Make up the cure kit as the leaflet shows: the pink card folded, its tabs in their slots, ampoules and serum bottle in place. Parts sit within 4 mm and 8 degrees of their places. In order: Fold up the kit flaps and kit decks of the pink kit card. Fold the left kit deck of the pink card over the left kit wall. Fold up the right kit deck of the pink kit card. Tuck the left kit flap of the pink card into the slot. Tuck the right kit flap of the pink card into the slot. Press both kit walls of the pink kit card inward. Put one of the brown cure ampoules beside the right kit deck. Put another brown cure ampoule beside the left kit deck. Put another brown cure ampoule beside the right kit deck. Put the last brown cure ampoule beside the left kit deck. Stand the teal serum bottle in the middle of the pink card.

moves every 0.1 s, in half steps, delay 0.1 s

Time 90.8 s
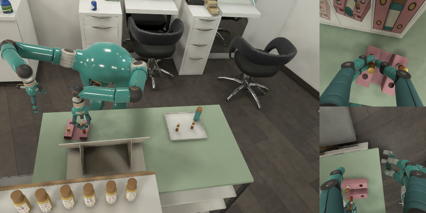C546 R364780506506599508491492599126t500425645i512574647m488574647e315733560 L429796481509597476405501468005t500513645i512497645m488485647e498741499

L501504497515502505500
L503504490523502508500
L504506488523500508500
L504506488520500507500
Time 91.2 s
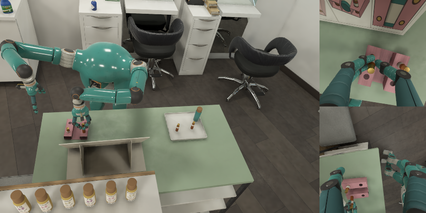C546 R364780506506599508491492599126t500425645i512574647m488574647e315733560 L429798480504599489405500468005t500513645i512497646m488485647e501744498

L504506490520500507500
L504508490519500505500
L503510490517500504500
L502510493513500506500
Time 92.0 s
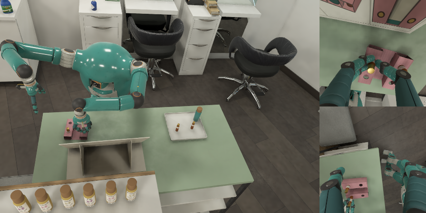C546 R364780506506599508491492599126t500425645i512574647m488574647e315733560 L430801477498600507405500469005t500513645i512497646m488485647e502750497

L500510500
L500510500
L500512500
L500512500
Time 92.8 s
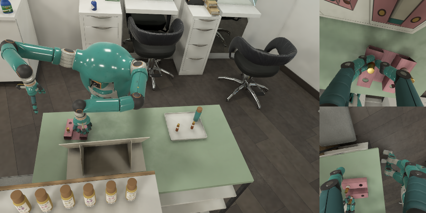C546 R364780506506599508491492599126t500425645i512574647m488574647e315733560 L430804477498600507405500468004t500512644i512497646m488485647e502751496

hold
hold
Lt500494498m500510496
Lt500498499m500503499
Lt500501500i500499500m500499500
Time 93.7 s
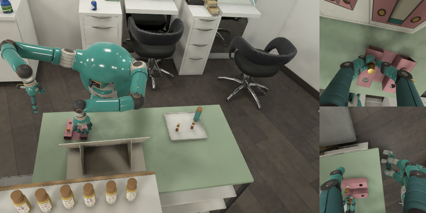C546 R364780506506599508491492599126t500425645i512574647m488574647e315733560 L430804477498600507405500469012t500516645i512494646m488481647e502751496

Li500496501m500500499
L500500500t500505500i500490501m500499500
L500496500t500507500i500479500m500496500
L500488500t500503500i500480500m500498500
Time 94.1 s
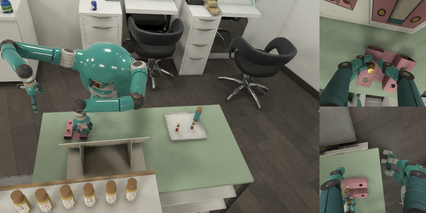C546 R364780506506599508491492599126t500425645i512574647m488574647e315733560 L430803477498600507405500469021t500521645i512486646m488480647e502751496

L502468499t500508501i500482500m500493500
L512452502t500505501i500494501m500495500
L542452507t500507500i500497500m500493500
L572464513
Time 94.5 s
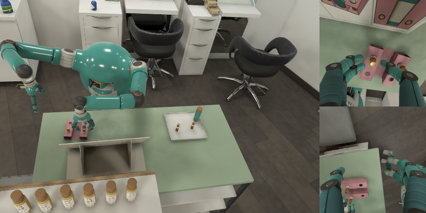C546 R364780506506599508491492599126t500425645i512574647m488574647e315733560 L436794478498600507405500469039t500528645i512471646m488473647e505747497

L592476515t500503500
L602488518500500500500t500502500i500499500
L602492518m500499500
L601492516
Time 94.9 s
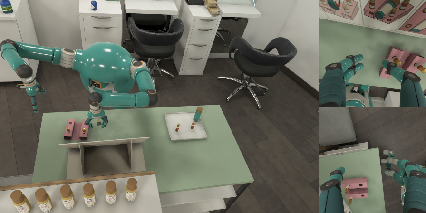C546 R364780506506599508491492599126t500425645i512574647m488574647e315733560 L458791482497600506405499469043t500531645i512470646m488471647e526746501

L601492516499500498500
L602492518m500499500e589492546
L600492519500502500500e585492552
L602492518e584490561
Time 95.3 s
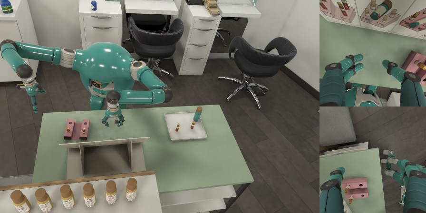C546 R364780506506599508491492599126t500425645i512574647m488574647e315733560 L480789486497600505405499469044t500531645i512470646m488470647e546745511

L602492518499500498500e577494564
L602492518e572496568
L602494518500500500500
L601494516
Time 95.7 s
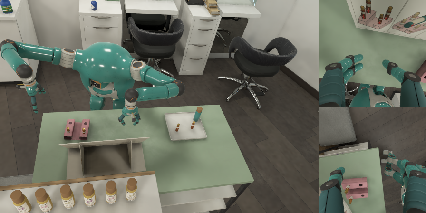C546 R364780506506599508491492599126t500425645i512574647m488574647e315733560 L503788490497600504405498469044t500531645i512470646m488470647e563743527

L602496518499500498500
L600494519
L602496518
L604496517500500500500
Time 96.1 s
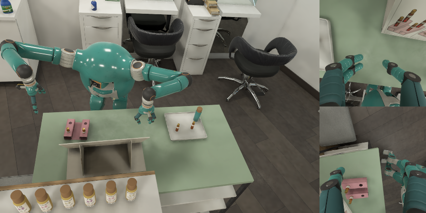C546 R364780506506599508491492599126t500425645i512574647m488574647e315733560 L525787494498600503405499469044t500531645i512470646m488470647e574742545

L604496517
L599498517497500499500
L599498517
L602498518e510494563
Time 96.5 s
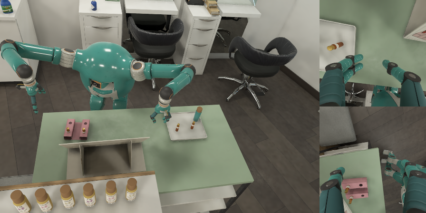C546 R364780506506599508491492599126t500425645i512574647m488574647e315733560 L548786498498600501405498469044t500531645i512470646m488470647e578739563

L602498518e507498555
L597502517e504498548
L584518516499500498500
L563530512
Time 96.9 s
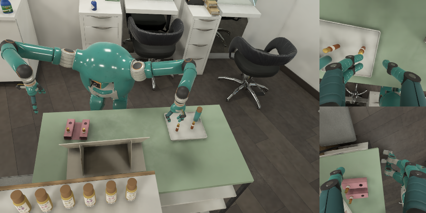C546 R364780506506599508491492599126t500425645i512574647m488574647e315733560 L567789501498600501405498469044t500531645i512470646m488470647e579738573

L537530507
L513524501
L502514499
L500506500
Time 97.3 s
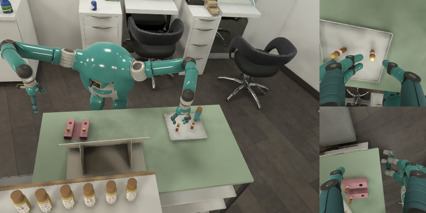C546 R364780506506599508491492599126t500425645i512574647m488574647e315733560 L570793502498600501405499469044t500531645i512470646m488470647e579738575

hold
hold
L498502501
L498508501
L500516500t500496500i500503500m500504500
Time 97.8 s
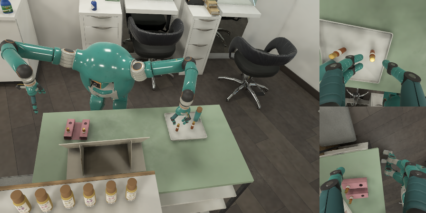C546 R364780506506599508491492599126t500425645i512574647m488574647e315733560 L570794502498600500405499469044t500531645i512470646m488470647e579738575

L501528502t500495500i500504500m500505500
L501538502t500492500i500508500m500509500
L501534502t500498500i500501500m500502500
L500522500t500494499i500504500m500505499
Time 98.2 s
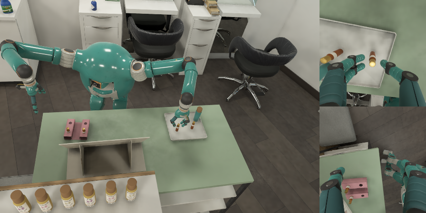C546 R364780506506599508491492599126t500425645i512574647m488574647e315733560 L570801502498600501405499469031t500524645i512476646m488476647e579737575

L500510500t500496500i500504500m500505500
hold
Li500504500
Lt500496500i500504500m500505500
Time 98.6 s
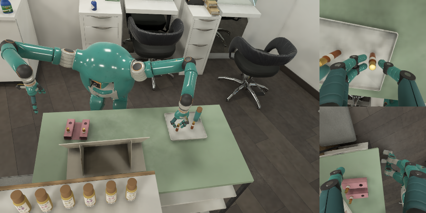C546 R364780506506599508491492599126t500425645i512574647m488574647e315733560 L570802502498600501405499469023t500520645i512480646m488481647e579737575

L500502500t500496500i500504500m500505500
Lt500496500i500504500m500505500
Lt500496500i500504500m500505500
Lt500496500i500504500m500505500
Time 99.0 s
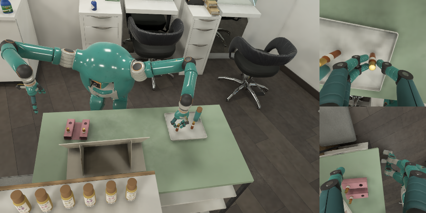C546 R364780506506599508491492599126t500425645i512574647m488574647e315733560 L570802502498600501405499469013t500515645i512485646m488487647e579737575

Lt500496500i500504500m500505500
Lt500501500i500504500m500500499
Li500504500m500500499
Lt500496499i500501500m500504499
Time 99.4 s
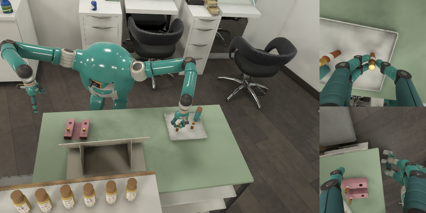C546 R364780506506599508491492599126t500425645i512574647m488574647e315733560 L570802502498600501405499469012t500516646i512488647m488487647e579737575

Lt500490497i500503499m500508498
hold
Lt500491496i500505497m500508497
Li500506497
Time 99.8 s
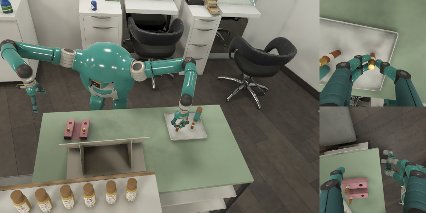C546 R364780506506599508491492599126t500425645i512574647m488574647e315733560 L570802502498600501405499469009t500513645i512487647m488489647e579737575

hold
Lt500492497m500509497
L500494500
L500482500
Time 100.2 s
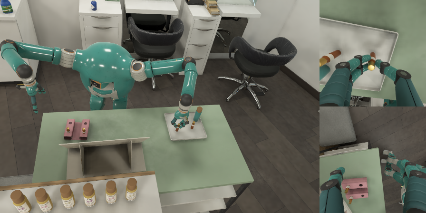C546 R364780506506599508491492599126t500425645i512574647m488574647e315733560 L570801502498600501405499469008t500513645i512488646m488489647e579737575

L493462498
L480442499498500501500
L454444499
L420464499496500500500e502506488
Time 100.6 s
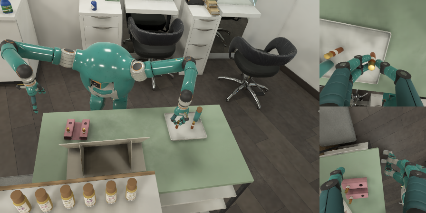C546 R364780506506599508491492599126t500425645i512574647m488574647e315733560 L565791502498600499405498469008t500514645i512488646m488489647e579737575

L400484498495500498500e502506482
L394494499495500498500e502508471
L392498500493500498500t500490496i500506498m500509496
L392498500493500498500
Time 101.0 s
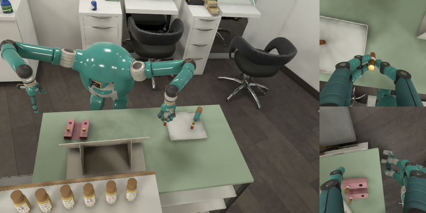C546 R364780506506599508491492599126t500425645i512574647m488574647e315733560 L540789502501600494405499469008t500513645i512488646m488489647e579739569

L390498500496500500500m500510496
L392498500496500500500
L392498500494500500500t500489496i500507498
L392498498494500500500
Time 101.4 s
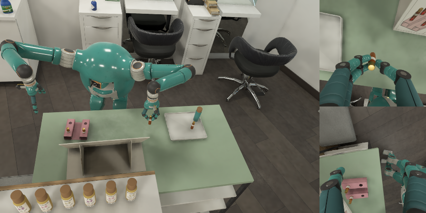C546 R364780506506599508491492599126t500425645i512574647m488574647e315733560 L519789502502600490405499469008t500513645i512488646m488489647e576740553

L392498498494500500500
L394498499493500498500e449504398
L392498500493500498500e435500397
L392498500496500500500e424500399
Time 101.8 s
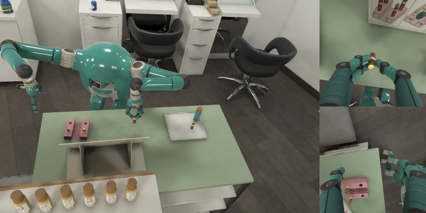C546 R364780506506599508491492599126t500425645i512574647m488574647e315733560 L496788501503599485405499469008t500513645i512488646m488489647e565741530

L391500502496500500500e411494406
L393498501493500498500
L392498500493500498500
L392498500494500500500
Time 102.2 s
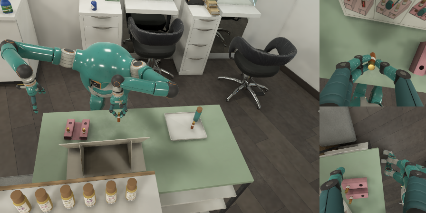C546 R364780506506599508491492599126t500425645i512574647m488574647e315733560 L469788501505598481405499470008t500513645i512488646m488489647e543740510

L393498501494500500500
L393500501493500498500
L392500500493500498500e388484471
L394498499494500500500
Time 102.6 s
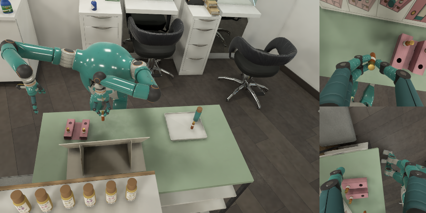C546 R364780506506599508491492599126t500425645i512574647m488574647e315733560 L448788501506597477405499469008t500513645i512488646m488489647e518738501

L393496501494500500500t500489495i500508496m500512495
L393498501493500498500
L395500501493500498500e394468516
L394498499494502500500i500508497e398466525
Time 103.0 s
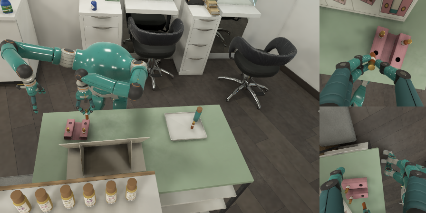C546 R364780506506599508491492599126t500425645i512574647m488574647e315733560 L425787501508596473405499469007t500513645i512488646m488490647e493734501

L401504500494502500500
L415518502494500500500
L440526500
L471526498
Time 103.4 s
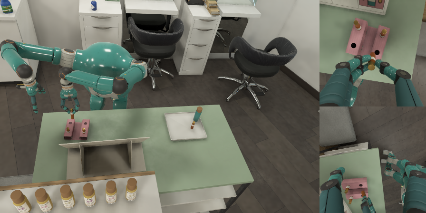C546 R364780506506599508491492599126t500425645i512574647m488574647e315733560 L405791501509595469405499469007t500513645i512488646m488490647e475734506

L493520498t500491496i500506498m500510495
L498510501t500493497i500505498m500509496
L498504501
L500502500t500492497
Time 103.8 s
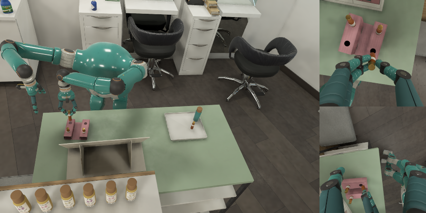C546 R364780506506599508491492599126t500425645i512574647m488574647e315733560 L405793501508595469405498469008t500514645i512488646m488490646e473736505

Lm500508497
hold
hold
L499500498
L502502493
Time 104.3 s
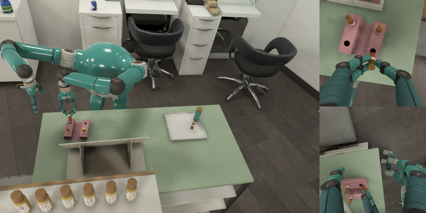C546 R364780506506599508491492599126t500425645i512574647m488574647e315733560 L405793501508595469405498469008t500514645i512488646m488490646e474736505

L503504490501500497500
L502504488
L500504489502500499500
L502504488
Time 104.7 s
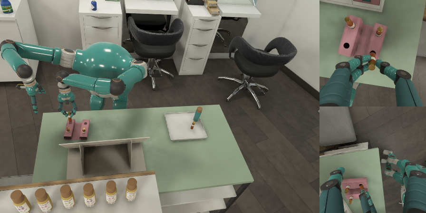C546 R364780506506599508491492599126t500425645i512574647m488574647e315733560 L405794498509595470405499469008t500514645i512488646m488490646e474737505

L503504490502500499500
L502506493
L501508497
L499506503
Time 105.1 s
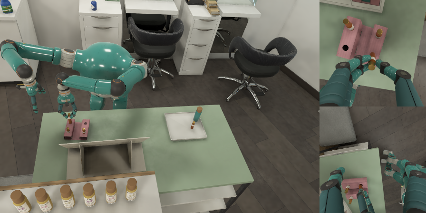C546 R364780506506599508491492599126t500425645i512574647m488574647e315733560 L406795497509595471405500469008t500514645i512488646m488490646e474738504

L497504508
L498504505508500503500
L502504495517500506500
L506504487523500508500
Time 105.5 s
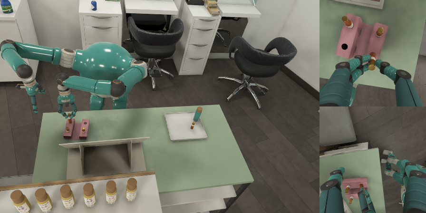C546 R364780506506599508491492599126t500425645i512574647m488574647e315733560 L406797497506598479405500469008t500514645i512488646m488490646e476739503

L504504488524500508500
L504504488522500506500
L504506490519500505500
L504508490517500506500
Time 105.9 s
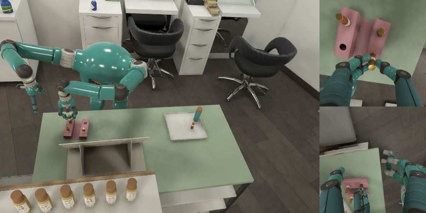C546 R364780506506599508491492599126t500425645i512574647m488574647e315733560 L406797496502600494405500469008t500514645i512488646m488490646e480744501

L503508490516500507500
L502508493512500504500
L501510497i500504499m500509496
L500512500
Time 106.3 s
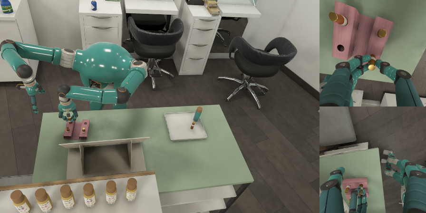C546 R364780506506599508491492599126t500425645i512574647m488574647e315733560 L407800494499600502405500469008t500514645i512488646m488490646e481747500

L500512500
L500512500
L500512500
L500512500
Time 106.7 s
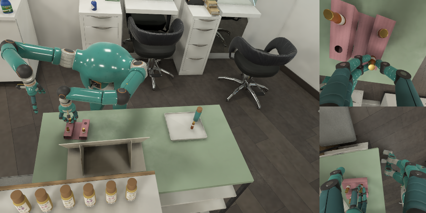C546 R364780506506599508491492599126t500425645i512574647m488574647e315733560 L407802494499600502405500469008t500514645i512488646m488490646e481749499

L500510500t500491497i500505498m500510496
L500510500t500490496i500506498
L500500500t500489496m500511495
Li500506498
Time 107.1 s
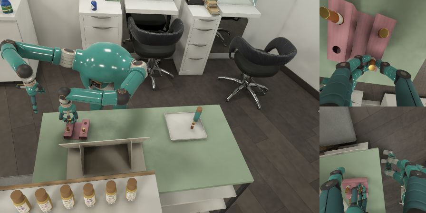C546 R364780506506599508491492599126t500425645i512574647m488574647e315733560 L406803494499600502405499469008t500514645i512488646m488490646e481749499

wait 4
Lt500494498i500503499m500506498
Lt500501500i500501500m500501500
Lt500502500i500498500m500498500
Lt500503500i500497500m500497500
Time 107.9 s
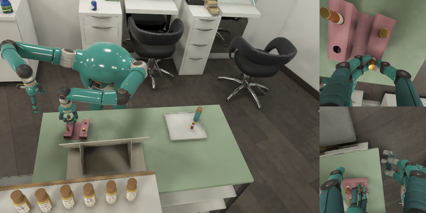C546 R364780506506599508491492599126t500425645i512574647m488574647e315733560 L406803494499600502405500469011t500516646i512487646m488489646e481749499

Lt500503500i500496500m500496500
Lm500497500
Lt500501500i500499500m500497500
Lm500497500
L500496500t500507500i500493500m500491500
